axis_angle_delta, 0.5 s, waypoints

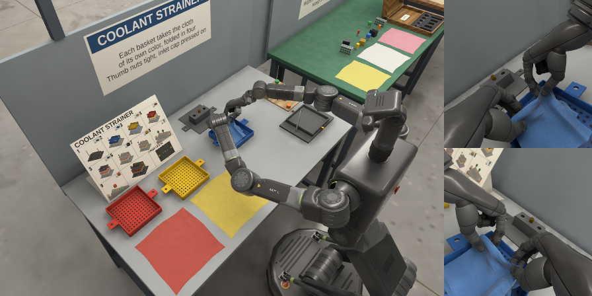R 702 -35 61, -6 29 -95, 94 35 5, 0, tips 17 42 122, 24 56 126, 7 56 125, -10 43 56, -22 42 51. L 691 44 60, -5 -29 -96, -94 34 -5, 3, tips 16 -38 125, 24 -57 126, 7 -54 126, -10 -40 64, -21 -40 58. Base. Camera -73 859 1188, 45 -48 -75, -73 -68 0

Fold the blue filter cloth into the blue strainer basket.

right position: 1.8 0.1 -1.4; rotation: -0.45 -0.68 0.58 0.1; thumb: 0.7 4.5 -3.3; index: -0.6 -2.8 -1.5; middle: -0.3 -2.5 -1.6; ring: 0.0 0.0 0.0; little: 0.0 0.0 0.0
left position: 1.8 0.1 -1.4; rotation: -0.44 0.20 -0.87 0.5; gripper: 0.0; thumb: -0.1 -0.3 -0.1; index: -0.1 0.2 -0.1; middle: 0.0 0.2 -0.1; ring: 0.0 0.0 0.0; little: 0.1 0.0 -0.1
base: 0.0 0.0 0.0
